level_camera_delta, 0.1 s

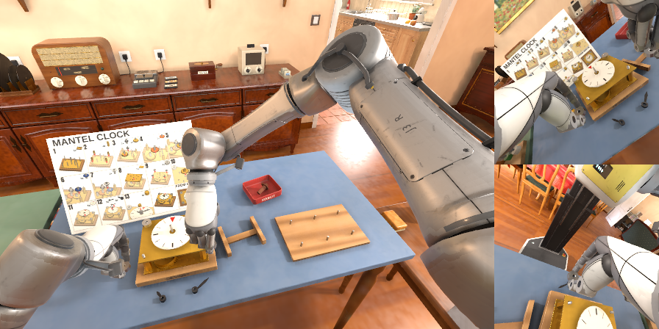R -86 498 340, -1 100 -4, 1 -4 -100, 9, tips 15 32 134, 17 65 135, 7 48 68, -12 47 60. L -273 501 288, 1 100 3, 14 2 -99, 9, tips 16 -32 134, 18 -66 135, 7 -49 68, -11 -46 60. Base. Camera 638, 0 61 79, 100 0 0

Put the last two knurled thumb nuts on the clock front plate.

R476498527500459499491t502518494i502484494m500500500r500500500 L511494540501450503491t502482495i502517494m500501501r500501501 B500500500
